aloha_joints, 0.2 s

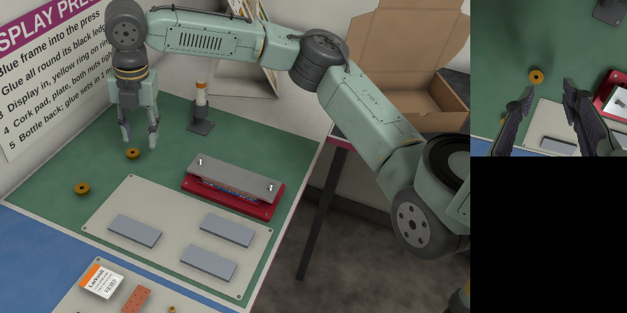R joints 29 99 -80 81 98 -102 -74, 787 125 75, -1 0 -100, -79 -61 1, 44. Torso joints 574. Base. Camera 222 516 661, 45 -57 -69, -75 -66 6
[0.498, 1.721, -1.395, 1.417, 1.703, -1.774, -1.286, 0.36, 0.574, 0.000, 0.000, 0.000]

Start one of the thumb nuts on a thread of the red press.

[0.452, 1.699, -1.421, 1.337, 1.666, -1.746, -1.444, 0.36, 0.574, 0.000, 0.000, 0.000]
